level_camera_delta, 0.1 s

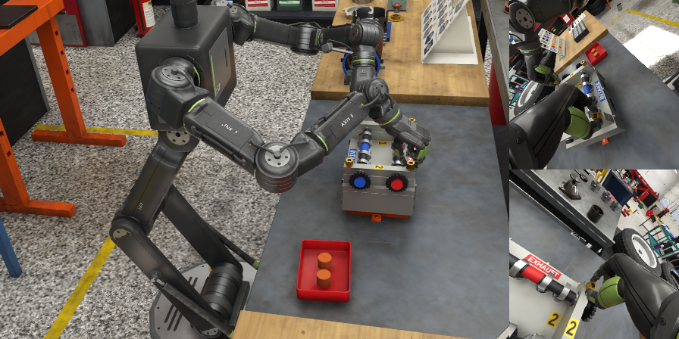R 321 856 1224, -1 100 0, 98 1 -20, 5, tips 16 33 124, 15 62 126, 6 45 64, -10 42 57, -22 41 52. L 224 857 1468, 0 100 0, 13 0 99, 3, tips 16 -34 123, 16 -61 125, 7 -44 63, -10 -41 57, -22 -42 51. Base. Camera 1026, -4 57 82, 100 7 0

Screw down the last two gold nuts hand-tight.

R500500501499551500495t500505499i501493498m500500500r500501500l500500500 L501500500499553500497t503476490i505525489m500500500r500498499l500500500 B500500500
